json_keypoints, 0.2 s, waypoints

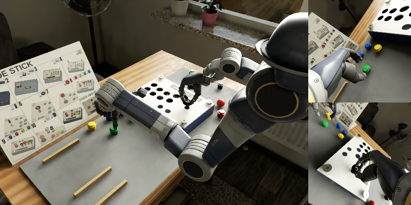R 404 -51 103, 4 2 -100, 99 11 4, 17, tips 14 32 124, 24 65 126, 6 62 124, -10 42 56, -22 42 51. L 544 215 76, 1 0 -100, -88 47 -1, 45, tips 15 -17 124, 24 -77 125, 7 -77 125, -10 -40 66, -22 -39 59. Base. Camera -35 630 715, 53 -58 -62, -73 -68 2
{"right": {"points": [399.7, -52.8, 223.2, 385.9, -53.0, 102.6, 422.3, -48.8, 104.0], "thumb": [14.4, 32.0, 124.3], "index": [24.3, 65.5, 126.3], "middle": [5.9, 61.8, 123.7], "ring": [-10.1, 42.3, 56.3], "little": [-21.7, 41.5, 51.5]}, "left": {"points": [543.4, 215.0, 196.0, 515.5, 230.3, 75.8, 572.9, 199.5, 76.3], "thumb": [15.2, -16.7, 124.3], "index": [24.1, -77.2, 125.4], "middle": [6.6, -76.6, 125.0], "ring": [-9.8, -40.2, 66.0], "little": [-21.5, -39.3, 59.4]}, "base": [0.0, 0.0, 0.000]}

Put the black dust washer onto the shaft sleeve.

{"right": {"points": [401.4, -54.0, 221.5, 394.1, -53.5, 101.2, 416.8, -50.9, 102.0], "thumb": [15.9, 42.8, 121.3], "index": [22.7, 55.7, 123.6], "middle": [6.5, 61.7, 123.7], "ring": [-10.2, 42.5, 55.9], "little": [-21.1, 40.6, 52.3]}, "left": {"points": [542.9, 214.7, 195.7, 515.1, 229.9, 75.4, 572.4, 199.2, 75.9], "thumb": [15.3, -16.6, 124.3], "index": [24.1, -77.3, 125.4], "ring": [-9.9, -40.1, 65.7], "little": [-21.3, -39.2, 58.8]}, "base": [-0.1, -0.2, -0.001]}
